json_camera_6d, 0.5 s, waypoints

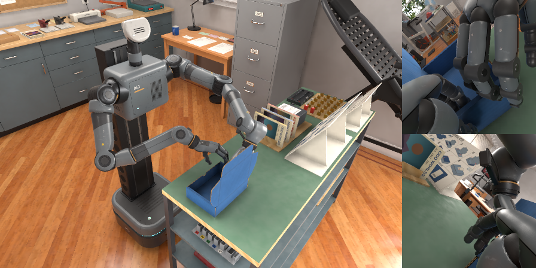R 77 123 1307, 37 80 47, 91 -21 -34, 62, tips 17 7 123, 27 86 125, 6 86 124, -16 89 121. L 154 178 1269, -2 82 57, 67 -41 61, 10, tips 16 -45 123, 26 -71 124, 6 -72 123, -15 -72 120. Base. Camera 1786, 1 -81 -59
{"right": {"position": [0.077, 0.123, 1.307], "rotation": [0.174, -0.558, 0.811, 0.914, -0.215, -0.343], "gripper": 0.062, "thumb": [0.017, 0.007, 0.123], "index": [0.027, 0.086, 0.125], "middle": [0.006, 0.086, 0.124], "ring": [-0.016, 0.089, 0.121]}, "left": {"position": [0.154, 0.178, 1.269], "rotation": [-0.739, -0.397, 0.544, 0.673, -0.414, 0.613], "gripper": 0.010, "thumb": [0.016, -0.045, 0.123], "index": [0.026, -0.071, 0.124], "middle": [0.006, -0.072, 0.123], "ring": [-0.015, -0.072, 0.120]}, "base": [0.000, 0.000, 0.000]}

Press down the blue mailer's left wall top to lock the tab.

{"right": {"position": [0.077, 0.118, 1.302], "rotation": [0.172, -0.581, 0.795, 0.931, -0.168, -0.324], "gripper": 0.061, "thumb": [0.017, 0.007, 0.123], "index": [0.027, 0.085, 0.125], "middle": [0.006, 0.084, 0.124], "ring": [-0.015, 0.075, 0.122]}, "left": {"position": [0.151, 0.177, 1.259], "rotation": [-0.737, -0.408, 0.539, 0.676, -0.418, 0.607], "gripper": 0.037, "thumb": [0.017, -0.023, 0.123], "index": [0.026, -0.073, 0.124], "middle": [0.006, -0.076, 0.125], "ring": [-0.015, -0.074, 0.121]}, "base": [0.000, 0.000, 0.001]}
